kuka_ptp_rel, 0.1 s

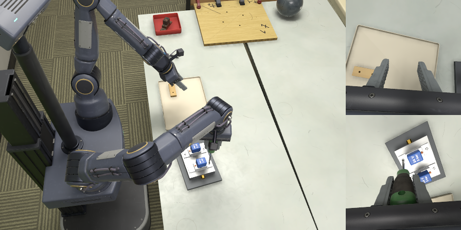R joints 10 40 38 83 -43 77 -41, 519 -138 195, 1 0 -100, -98 20 -1, 32. L joints -2 12 5 127 -70 23 71, 458 207 166, 54 1 -84, 14 -99 8, 51. Torso joints 441. Base. Camera 301 -703 1220, 7 57 -82, 99 -13 0

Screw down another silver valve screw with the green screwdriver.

R: PTP_REL {A1 -1.47, A2 -0.63, A3 -2.44, A4 0.11, A5 1.43, A6 -0.87, A7 10.52}
R: GRIP(1.0)
L: PTP_REL {A1 -0.01, A2 0.03, A3 -0.03, A4 0.03, A5 -0.11, A6 -0.04, A7 0.11}
